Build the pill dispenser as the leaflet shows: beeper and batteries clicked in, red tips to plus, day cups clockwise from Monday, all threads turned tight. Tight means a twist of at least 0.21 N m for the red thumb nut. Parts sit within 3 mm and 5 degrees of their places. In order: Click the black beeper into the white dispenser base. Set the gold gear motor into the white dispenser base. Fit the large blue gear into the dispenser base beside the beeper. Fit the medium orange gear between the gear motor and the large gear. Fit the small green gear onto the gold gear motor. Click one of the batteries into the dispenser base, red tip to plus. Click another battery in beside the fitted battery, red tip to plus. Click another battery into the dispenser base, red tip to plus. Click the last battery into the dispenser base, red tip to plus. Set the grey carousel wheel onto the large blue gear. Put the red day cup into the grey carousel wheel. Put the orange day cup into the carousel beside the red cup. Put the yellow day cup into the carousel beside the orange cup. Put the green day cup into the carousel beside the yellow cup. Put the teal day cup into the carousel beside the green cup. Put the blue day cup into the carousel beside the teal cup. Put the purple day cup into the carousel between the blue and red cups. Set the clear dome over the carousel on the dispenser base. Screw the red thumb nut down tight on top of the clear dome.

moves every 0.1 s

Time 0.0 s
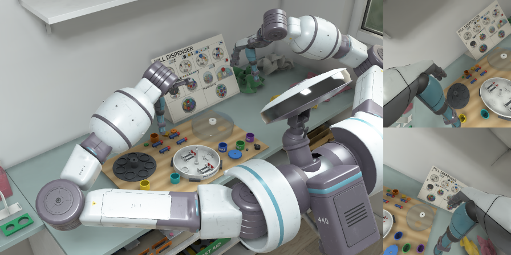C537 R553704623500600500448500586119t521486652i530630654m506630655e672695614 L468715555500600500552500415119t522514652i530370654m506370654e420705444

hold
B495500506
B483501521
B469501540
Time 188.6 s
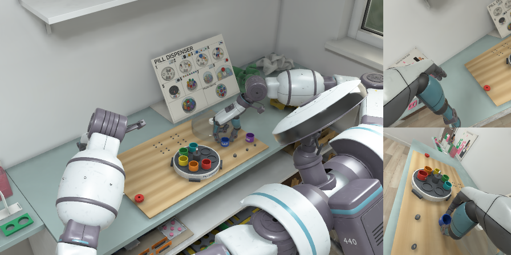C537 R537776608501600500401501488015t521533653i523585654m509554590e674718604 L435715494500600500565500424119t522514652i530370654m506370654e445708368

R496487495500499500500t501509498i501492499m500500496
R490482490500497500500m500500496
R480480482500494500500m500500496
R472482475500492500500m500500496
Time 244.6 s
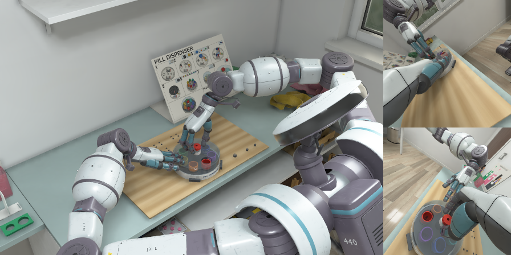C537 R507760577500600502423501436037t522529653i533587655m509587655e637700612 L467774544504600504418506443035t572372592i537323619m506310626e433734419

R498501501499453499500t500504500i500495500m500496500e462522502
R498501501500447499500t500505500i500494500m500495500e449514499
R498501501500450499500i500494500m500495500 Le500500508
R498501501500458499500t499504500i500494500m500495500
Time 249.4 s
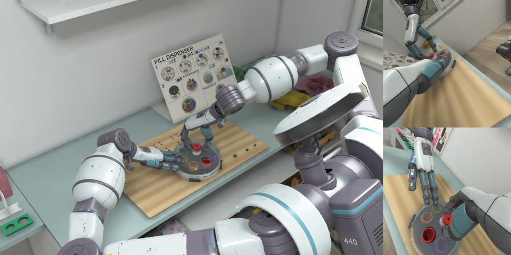C537 R507760576502600502404501529037t522529653i534587654m509587654e635679608 L467774544504600504418506443035t572372592i537323619m506311626e433735419

R499501502498465501500
R499501502498468501500
R499500502499468501500e506519504
R498500502499468500500e503536508
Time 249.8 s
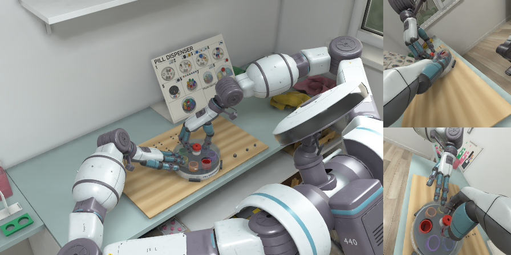C537 R507760576500600502401501484037t522529653i534587654m509587654e640684609 L467774544504600505418506443035t572372592i537323619m506311626e433735419

R499501503499468500500e498549509
R499502503499468500500e492549508
R499501502499464500500
R499500501499460499500
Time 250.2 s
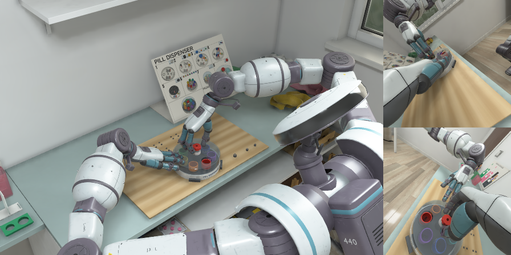C537 R507760577500600501420501440037t522529653i534587654m509587654e638701612 L467774544504600504418505443035t572372592i537323619m507311626e433735419

R499502501499456499500t500502500i500499500m500498500e465520502
R498502501499450499500t500504500i500496500m500495500 Lm501513514
R498501501500448499500e448512498
R498501500500454498500t500504500i500496500m500495500
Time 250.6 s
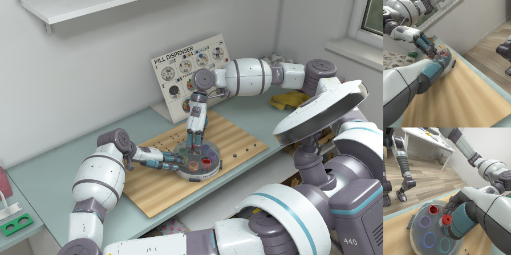C537 R507760577499600501474501403029t522533653i534583654m509582654e622708612 L467774544504600504418506443036t572372592i537323619m507310626e433735419

R498500500500466498500t500503500i500496500m500495500e462502496 Lm500515514
R499500500500481498500t499503500i500496500m500495500 Lm500516515
R500501500500493499500t499498500i500496500m500495500 Lm500515514
Rt499498500i500496500m500501500 Lm500513513
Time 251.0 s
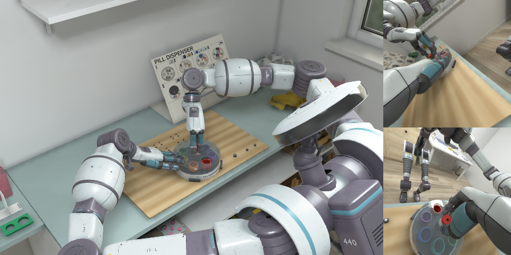C537 R507760576500600501497501400025t522532653i534579654m509578655e612709611 L467774544504600505418506443035t572372592i537323619m507311626e433735419

Ri500496500
R499501501i500498500
R499501501500509499500t500505499m500496499
R499501501500521500500t500508499m500494499e520497502 L500507500
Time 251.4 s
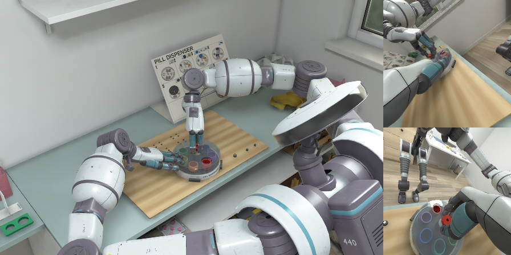C537 R506760576501600501490501401025t521533653i534577655m509579655e613709611 L467774544504600505418506443035t572372592i537323619m506310626e433735419

R500501501500536500500t500506499i499499499m500496499 Lm500513513
R501500501500548501500t501506499i499498499m500497499e548488503 L500507499
R501501501499552501500i499497499m500495498 Lm500513512
R501500501500548501500t501507498e546482500 Lm500513512
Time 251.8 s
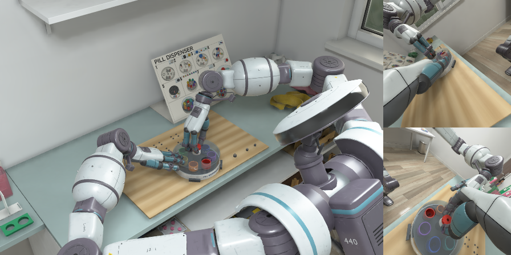C537 R507760576502600501433502426023t521534653i533577654m509579655e629705612 L467774544504600504418505443035t572372592i537323619m506311626e433734419

R501500500500544501500t501507499i499496499m499493498 L499508500
R500500500500540502500t501508498e529477497
R501500500500537502500m499492497
R501500501500534501500t501509498i500496499
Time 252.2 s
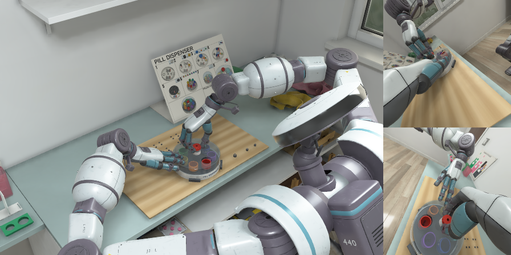C537 R507760576501600501404501471022t521535653i533577654m509579655e640697611 L467774544504600504418506443035t572372592i537323619m506310625e433736420

R500500500500534501500t501508498
R500500500500534501500e502497500
R501500501500534500500e498509502 Le500494505
R501500501500536500500
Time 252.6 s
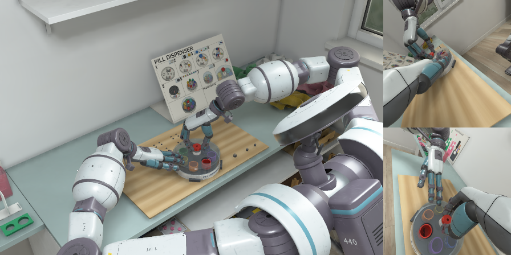C537 R507761577501600500402501517022t522535653i534577655m509579655e641695611 L467774544503600504418505443035t572372592i537323619m506310625e433734420

R500500500501539500500 Lm500513514
R500500500501543500500e471494500
R500500500501547500500
R499500500501551499500e446487497
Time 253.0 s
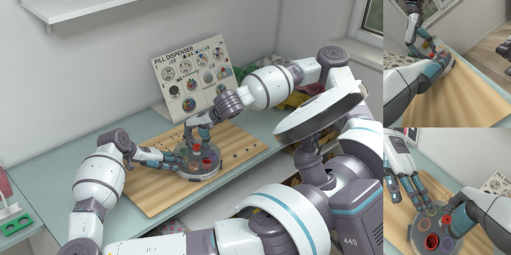C537 R507761576500600500429500570022t522535653i534577655m509579655e631694611 L467774544503600504418505443036t572372592i537323619m506310625e433734419

R499500500501555499500 Lm500513513
R499500500501557499500e432491490
R499501499501558498500e432480485 Le499496507
R499501498501558498500e434453475
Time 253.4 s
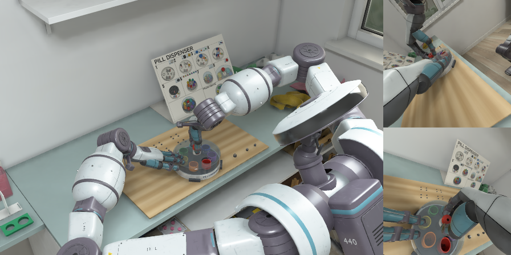C537 R507760577499600500499500600022t522535653i534577654m509579655e608690608 L467774544504600504418505443035t572372592i537323619m506310626e433734419

R499501498501553497500t500504499i499498499m500496499e441440468 Lm500513513
R499500498501543498500t500499500i500499500m500499500e455453471
R499501499500529498500i500501500m500501500 Lm500514513
Rt500498500
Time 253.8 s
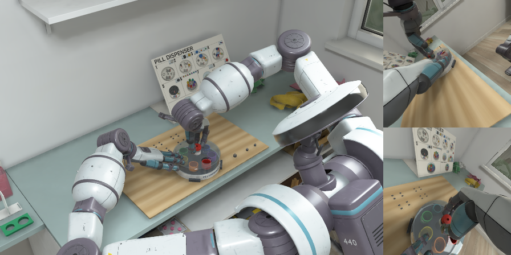C537 R507760576500600501550499587025t522535653i534579655m509581655e591673598 L467774544504600504418505443036t572372592i537323619m506310625e433734419

R500501499500497499500m500500499
R500501499500482499500t500498500i500501500e509494501
R500501499500468499500t500495501i500505500m500504500
R500500500500454500500i499508500m500507500
